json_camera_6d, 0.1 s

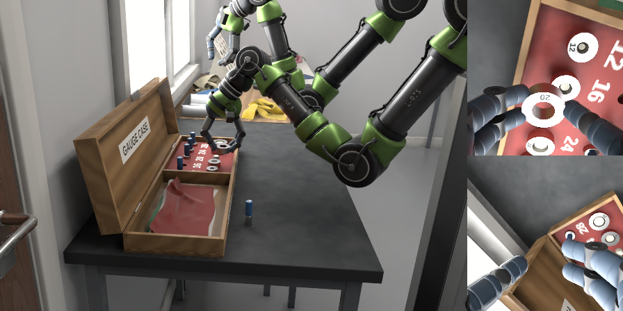R -48 -299 1264, -34 87 36, 76 48 -43, 30, tips 0 -24 145, 12 23 146, -12 23 147. L -28 -27 1101, -3 87 49, -99 3 -13, 29, tips 0 24 145, 12 -22 146, -12 -23 147. Base. Camera 464, 3 -93 -36
{"right": {"position": [-0.048, -0.299, 1.264], "rotation": [0.550, -0.128, 0.825, 0.763, 0.479, -0.434], "gripper": 0.030, "thumb": [0.000, -0.024, 0.145], "index": [0.012, 0.023, 0.146], "middle": [-0.012, 0.023, 0.147]}, "left": {"position": [-0.028, -0.027, 1.101], "rotation": [0.131, 0.485, -0.864, -0.991, 0.034, -0.131], "gripper": 0.029, "thumb": [0.000, 0.024, 0.145], "index": [0.012, -0.022, 0.146], "middle": [-0.012, -0.023, 0.147]}, "base": [0.000, 0.000, 0.000]}

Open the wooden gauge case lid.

{"right": {"position": [-0.048, -0.299, 1.263], "rotation": [0.549, -0.129, 0.826, 0.764, 0.479, -0.433], "gripper": 0.030, "thumb": [0.000, -0.024, 0.145], "index": [0.012, 0.023, 0.146], "middle": [-0.012, 0.022, 0.147]}, "left": {"position": [-0.040, -0.039, 1.129], "rotation": [0.098, 0.492, -0.865, -0.995, 0.026, -0.098], "gripper": 0.014, "thumb": [0.000, 0.009, 0.140], "index": [0.012, -0.010, 0.143], "middle": [-0.012, -0.011, 0.143]}, "base": [0.000, 0.000, 0.000]}
